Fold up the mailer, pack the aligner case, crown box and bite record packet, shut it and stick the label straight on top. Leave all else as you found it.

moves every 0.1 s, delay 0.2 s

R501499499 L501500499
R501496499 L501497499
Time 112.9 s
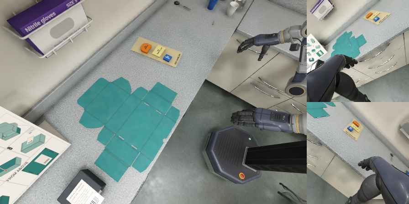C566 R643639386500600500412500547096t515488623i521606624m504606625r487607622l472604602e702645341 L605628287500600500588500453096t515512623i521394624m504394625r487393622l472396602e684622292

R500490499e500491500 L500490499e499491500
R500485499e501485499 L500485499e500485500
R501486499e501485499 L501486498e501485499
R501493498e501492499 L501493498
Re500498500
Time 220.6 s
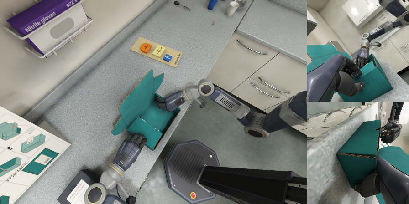C566 R522667323441569542443500418005t510534624i522554626m504555625r488557621l471553610e629646288 L498654270536577553456564437017t515470624i521437625m504439623r488436621l472434610e527633187

L504503507484500511500i500499500m500497501r500499500l500499500
Rt504516495l501497499 L504503506484500512500t500503500i500497500m500495501r500497500l500498500e488492498
L503504506484499512500t500502500i500499500e487491499
L502506506484499512500i500497500m500497501r500498500l500498500e486490502
L501507506484500512500t501502500m500498501r500498500l500498500
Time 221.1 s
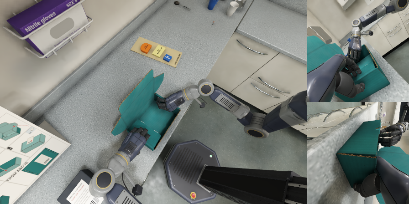C566 R522667323441569542443500418005t510534624i522554626m504555625r488557621l471553610e629646288 L499656272519594528446534423027t515474624i521433625m504432625r488432621l473431609e523630186

L501509506485500511500t501503500i500496500m501497501r500497500l500497500
L502512506487500510500r500498500
L502516504490500508500t500503500i500496500m500497500r500498500l500497500
L502518502494500505500
L501514500497500502500m500500499r500499500
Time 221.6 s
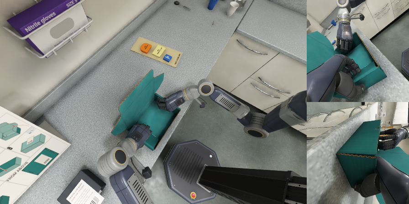C566 R522667323441569542443500418005t510534624i522554626m504555625r488557621l471553610e629646288 L499661274501600501442501418035t515477624i521428625m505427626r488429621l473427609e516626190

Li501501500
hold
Li500502500m500502500
Lt500498500i499500500m499500500r500501500l500502500
L499500498t500495500r500505500l500505500
L497500496501500499500l500505500
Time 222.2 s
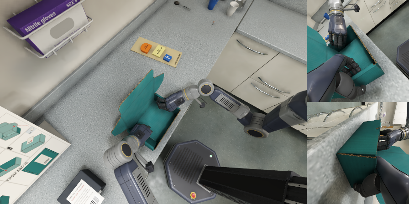C566 R522667323441569542443500418005t510534624i522554626m504555625r488557621l471553610e629646288 L499666274498600497442496418038t515478624i521426625m504426625r488428621l473426609e517626190

L496500494502499499500t500496500r500499500l500505500
L495500493502499499500t500496500r500499500l500505500
L497499495t500496500l500505500
Lt500496500l499500500
L499500499500500500500t500496500l500499500
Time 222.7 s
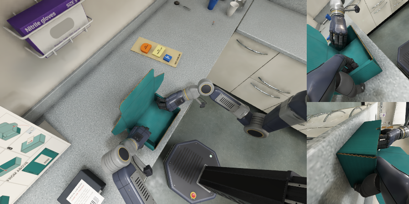C566 R522667323441569541443500418005t510535624i522554626m504555625r488557621l471553610e629646288 L497666272500600500443500418032t515472624i521425626m504425625r487426622l473432609e518627189

Rt503515495l502497499 Lt500497500
Lt500496500
Lm501501500
L500499499501500499500t500497500
L499500499503500498500t499497500
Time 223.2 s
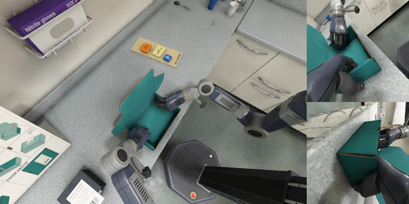C566 R522667323441569541443500418005t510534624i522554626m504555625r488557621l471553610e629646288 L497666272500600500442500418027t515467624i521424626m504424625r487426622l473430609e518627189

L499501499505499497500t499497500m500501500
L499500499505499496500t500497500
Lt500498499i500503500l500498500
L500500500501500499500t502481492i500512498m500507498r500504499l500499500
Lt505466482i500521495m500512497r500507498
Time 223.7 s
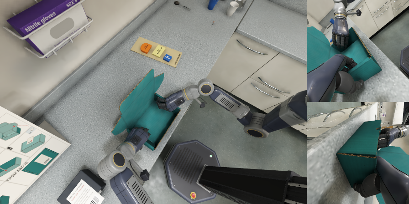C566 R522667323441569541443500418005t510534624i522554626m504555625r488557621l471553610e629646288 L497666272505600506443508418024t515463625i521424626m504424626r487426622l472430609e520628188

Lt506460475i500525492m500514495r501508498l500502500
Lt506461476m500513496r501508498
Li499524493m500512496l500503500
Li499520494r500506499
Lt504470481i499517495m500506499l500503500
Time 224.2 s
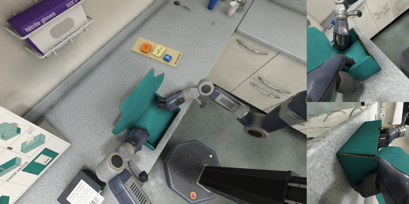C566 R522667323441569542443500418005t510534624i521553626m504554625r488557621l472552609e629646288 L496666271505600507443508418003t516452620i521435623m504434623r488433620l473431609e520628188

Ri499494497l501499500 Li499518494m501507498l500501500
Lr500504499
L503499503501500500500l500499500
L503499503503500499500
L503499502504500498500m500507497
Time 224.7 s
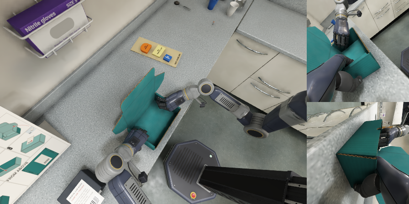C566 R522667323440569541443500418005t510534624i521554625m504554624r488557621l471553610e629646288 L496666271505600507443508418003t516453621i521435624m505434623r488434621l473432609e520628188

L503500502504500497500l500501500
L503500502503500497500
hold
L503499503
Ri500494498l500498499 L503499503501500500500t504470482r500504499
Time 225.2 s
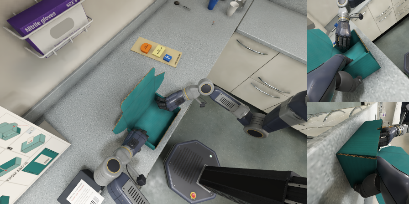C566 R522667323440569541443500418005t510534624i521554625m504554624r488557621l471553610e629646288 L496666271508599512443515419003t516453621i521435624m504434623r488434621l473431609e521629187

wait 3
Lt504471482m500508497r501505499
hold
hold
L503500503502500499500
L502500502504500497500
L502500502505499497500
L502500502505499497500t503472483i499517494m500508496r500505498
hold
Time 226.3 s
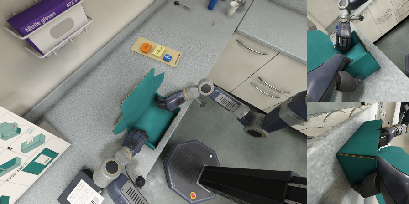C566 R522667323441569541443500418005t510534624i522554625m504554624r488557621l471552609e629646288 L496666271511598515443519420003t516453621i521435624m504434624r488434621l473431609e522630187

Ll501503499
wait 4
Lt503473484i500516494m501508496r501506498l500502500
hold
hold
L503499504495499504500t501479489i500512496m500506496r500505498e495496499
Rt503516495i499495498m500498499l502498499 L504499505489499508500t499487494i500508498m500504497r500504498l500501500e490492501
L505498507489499509500t499490496i500506499m500503498e490492504
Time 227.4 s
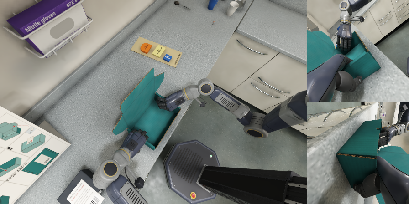C566 R522667323441569542443500418005t510534624i522554625m504554624r488557621l471553610e629646288 L496667271510599513443517420003t516453621i520435624m504435623r488434621l473432609e522630187

L506499508492499507500t500493497i500503499m500502499r500502499l500499500
L507499508496500504500t500496498i500501499m500500501r500501500
L507499507t501498499i500498500m500498501r500498501
L506499506500500500500t501498499i500496501m500496501r500496501l500498500
Lt500498498i500495501m500495500r500495501l500497500
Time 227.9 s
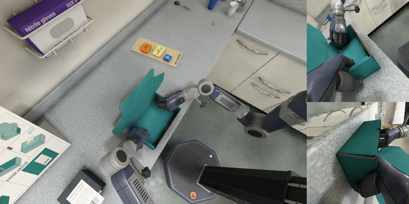C566 R522667323441569542442500418005t509533624i521553625m504554624r488557621l471553609e629646288 L497667272500600500443500418008t515459623i521437623m504435623r488436620l473432609e518627189

Rl501498499 Lt500497498i500496500r500496500l500496500
L503500503501501501500i500499500m500499500r500499500l500499500
L502498503505501506500t500494498i500503500m500503500r500502500l500501500
L500496504509500511500t500493497i500504500m500506500r500502500
L499494504511500514500t499492497i500504500
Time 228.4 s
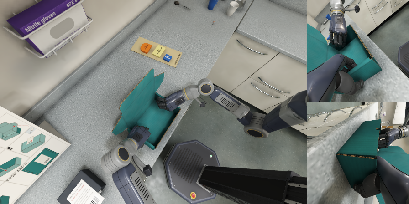C566 R522667323441569542442500418005t509534624i521553625m504554624r488557621l471553609e629646288 L498667273498600501443499418018t516464624i521432624m504431623r488431621l473429609e519628188

Rt503517495 L499494504511500515500t499491497
L499496505512500515500t498491497
Rl500499500 L498497505512500516500t498490496l500501500e525513490
Ri500496499 L498497505512501516500t498490496
L498498505512501516500t498489496r500501500
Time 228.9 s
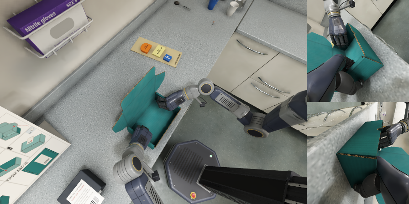C566 R522667324441569542442500418006t509533624i521553625m504554624r488557621l472552609e629646288 L495664275471594519443500418011t517462623i521436624m504436623r488433621l473430609e532635182

Rl502499500 L498499505512500515500
Rm501499500 L498498506512500515500t498488496i500502500m500502500r500502500l500502500
L498498506511501514500
L498499505509501512500t498504501i500501501m500496502r500502501l499503501
L498500503506500508500t499506502i500497501m500497502r500505501l499505501
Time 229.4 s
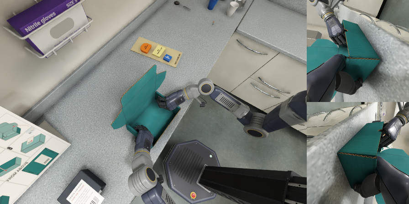C566 R522667324441569542442500419006t510532624i521553625m504553624r488557621l473551609e629646288 L491663277446576537443500418007t516458622i521437624m504436623r488434621l473431609e551642182

L499500500t500502501i501500500m500499501
L499500498t501493498i500503498m500502499l500503500
L499500498t501489496i500506498m500504499
Lr500503499
hold
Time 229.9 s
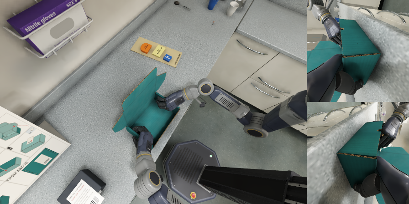C566 R522667323441569542442500418006t509534624i522554626m505554625r488557621l473552609e629646288 L490663277440568542443500418010t516461623i521438624m504435624r488438622l473437610e556643184

Lt501493498l500501500
hold
L500500499
Lt501492497i500504499l500502499
hold
L500501499
L500504499r500504499l500501500
L500510500
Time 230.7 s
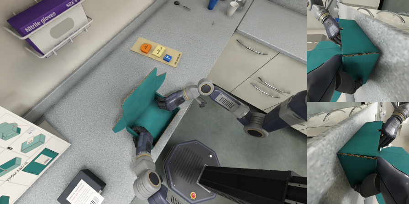C566 R522667323441569542442500418005t509534624i522554626m505554625r488557621l473552609e629646288 L490663277440568541443499418006t516459622i521439624m504437624r488438622l472437609e556643184

L501516500m500501500
Rl501498499 L501516500t500492497
L501518500
L500521500
L499522500
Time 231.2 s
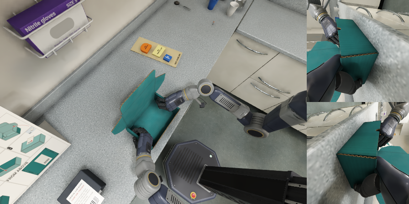C566 R521667323442569543442501419005t509534624i522554626m505554625r488557621l473553609e628646288 L490667277440568541444501417006t513460622i521439624m504438624r487439622l472438609e558644185

L499522501
Rt504517494l501498499 L498520501
L497511501
L497504501
Rt504517495l500499499 L497503501
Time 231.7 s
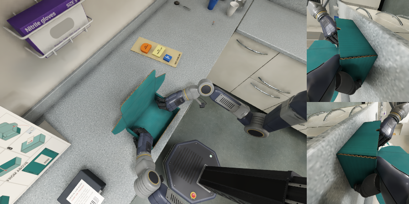C566 R522667323442569543441501419005t509534624i522554626m505554625r488557621l473553609e628646288 L491668276442571539444500417006t511460622i521440624m504438624r487439622l472438609e556644184

L498503501
hold
Rl501499500
R502504500t503513497i499497499 L498503501
R502500502500499502500t501504499i500499500m500499500l500499500 L497500503502503502500
